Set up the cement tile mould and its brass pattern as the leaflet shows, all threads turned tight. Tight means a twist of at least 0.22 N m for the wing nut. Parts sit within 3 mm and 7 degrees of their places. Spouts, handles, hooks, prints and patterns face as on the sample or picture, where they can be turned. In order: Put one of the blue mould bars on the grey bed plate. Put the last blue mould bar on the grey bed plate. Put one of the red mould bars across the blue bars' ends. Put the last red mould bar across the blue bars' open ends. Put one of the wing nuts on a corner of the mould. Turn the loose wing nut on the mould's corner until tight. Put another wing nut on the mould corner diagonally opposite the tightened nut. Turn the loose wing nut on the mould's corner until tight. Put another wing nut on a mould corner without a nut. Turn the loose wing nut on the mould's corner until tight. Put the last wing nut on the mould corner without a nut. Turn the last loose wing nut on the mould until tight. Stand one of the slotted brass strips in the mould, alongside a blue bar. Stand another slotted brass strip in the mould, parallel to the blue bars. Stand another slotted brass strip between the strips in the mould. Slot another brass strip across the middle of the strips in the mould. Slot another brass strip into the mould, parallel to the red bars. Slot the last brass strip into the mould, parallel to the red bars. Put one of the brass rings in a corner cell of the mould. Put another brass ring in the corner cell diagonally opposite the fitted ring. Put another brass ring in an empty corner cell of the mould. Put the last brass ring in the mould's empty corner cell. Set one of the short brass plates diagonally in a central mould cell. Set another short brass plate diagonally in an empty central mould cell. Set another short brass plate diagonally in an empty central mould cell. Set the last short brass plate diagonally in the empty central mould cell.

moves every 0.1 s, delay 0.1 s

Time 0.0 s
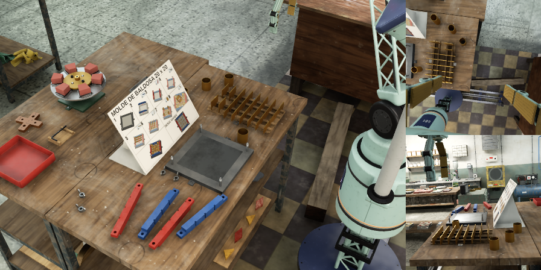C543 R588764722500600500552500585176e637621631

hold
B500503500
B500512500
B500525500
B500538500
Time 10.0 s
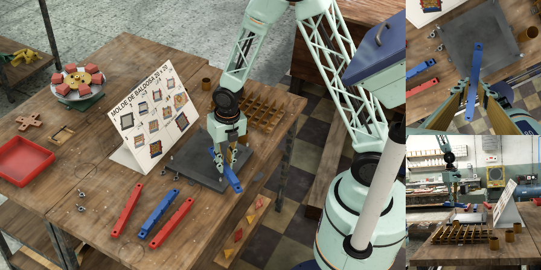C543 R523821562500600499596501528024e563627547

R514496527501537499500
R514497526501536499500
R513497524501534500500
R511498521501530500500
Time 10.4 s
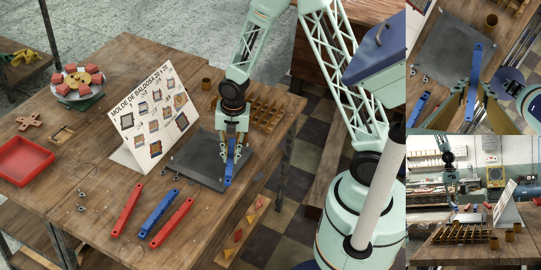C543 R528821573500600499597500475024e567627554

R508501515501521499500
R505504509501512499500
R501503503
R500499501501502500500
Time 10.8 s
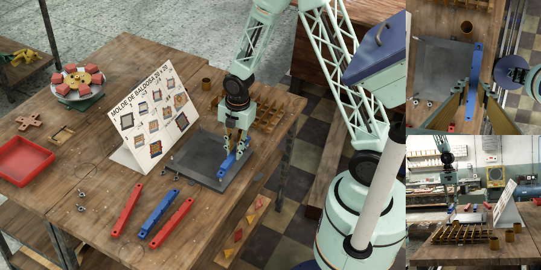C543 R531823578500600500586500449024e566628558

R500497500
hold
hold
hold
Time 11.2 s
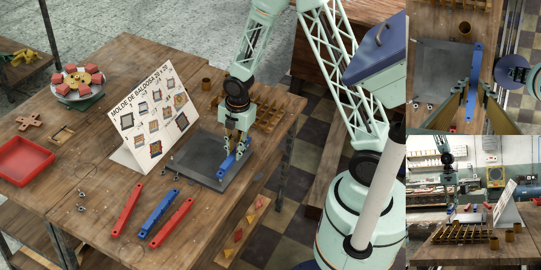C543 R531824578500600500586500449024e566628558

R500498500
R500501500
R500504500
R501506500
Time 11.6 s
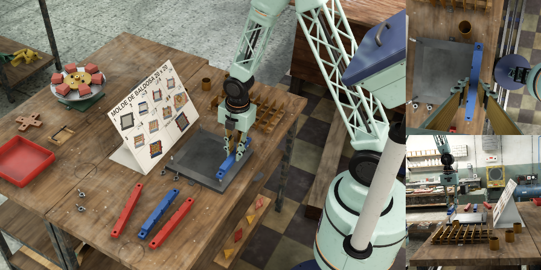C543 R531825578500600500586500449024e564629559

R501506500
R500507500
R499509500
R499512500
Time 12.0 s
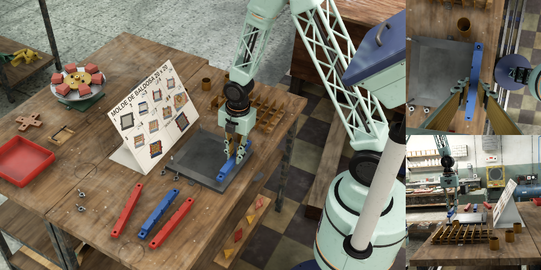C543 R532830578500600500586500449025e560632561

R499513501
R499513501
R500510500
R500506500
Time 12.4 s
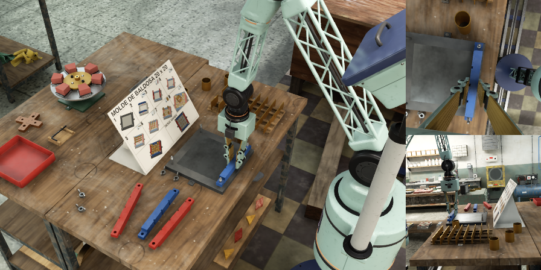C543 R532836578500600500586500449025e556636564

R501502499
R501501500
R501500500500500500500
hold
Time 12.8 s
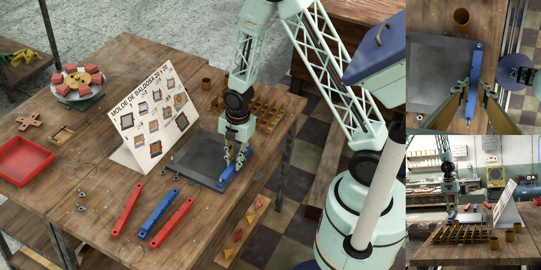C543 R532838578500600500586500449025e554638566

hold
hold
R500496500
hold
hold
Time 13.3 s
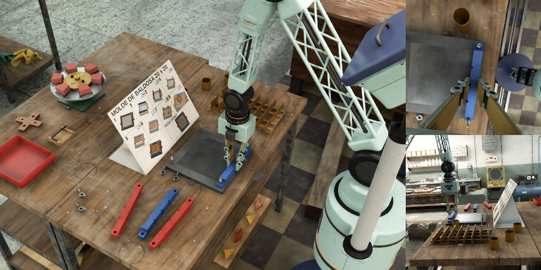C543 R532838578500600500586500449024e554638565

hold
hold
hold
R500500500500500500518
hold
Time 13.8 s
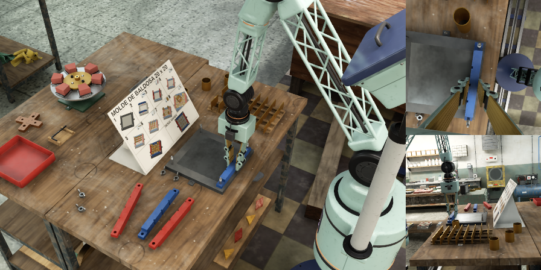C543 R532838578500600500586500449024e554638565

hold
hold
hold
hold
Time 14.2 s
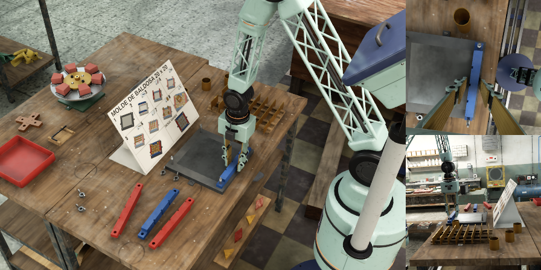C543 R532838578500600500586500449043e554638565

R500496499
R500489499
R495479495
R487470490
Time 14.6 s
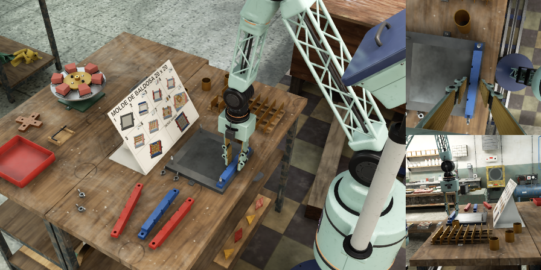C543 R531834578500600500586500449043e557635563

R476470482500499500513
R466476475
R459486470
R456494467499499500500
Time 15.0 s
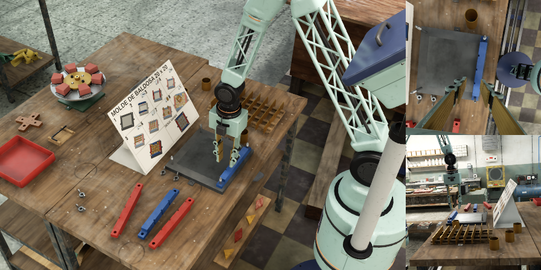C543 R521824570500600501586500449050e560630553

R456498466
R455501467
R455500466498499501500
R455501466
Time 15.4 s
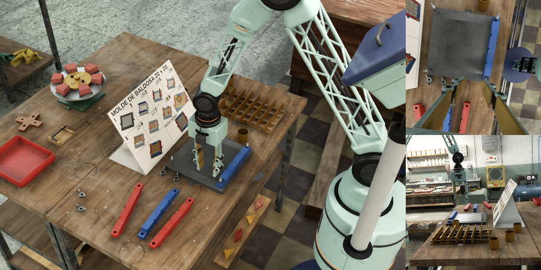C543 R501823555501600501587500450056e551632540

R455502466499499501500
R455501466499499502500
R455501466
R455501467498498502500
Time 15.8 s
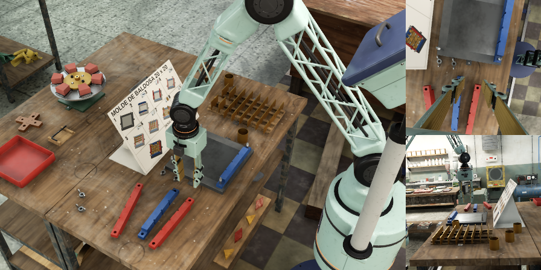C543 R485823543501600501587499451056e544636532

R455501467
R456502467
R461505470
R469512477499499501500
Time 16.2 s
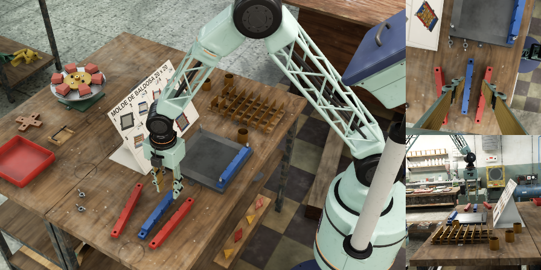C543 R466823528501600501588499453056e534643522

R479518485
R490518493
R497514497
R500509499
